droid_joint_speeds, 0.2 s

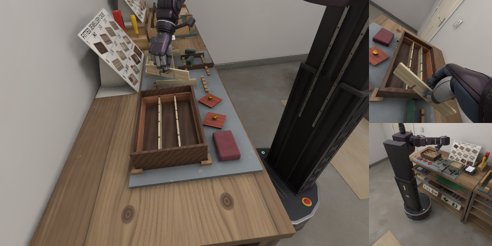R joints 82 57 -108 98 83 -29 -3, 510 -186 1013, 0 0 -100, 71 71 0, 2, tips 13 30 104, 20 45 105, 6 45 105, -8 35 52, -18 34 47. Torso joints 827. Base. Camera 644 417 1319, -21 -70 -68, -93 35 -7

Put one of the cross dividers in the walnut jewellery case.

[-0.10, -0.30, 0.11, -0.22, 0.41, 0.07, -0.66, 0.99, 0.000, 0.000, 0.000, 0.000, 0.000, 0.000, 0.000, 0.000, 0.000, 0.000, 0.000, 0.000, 0.000, 0.000, 0.000, 0.000, 0.000, 0.000, 0.00]
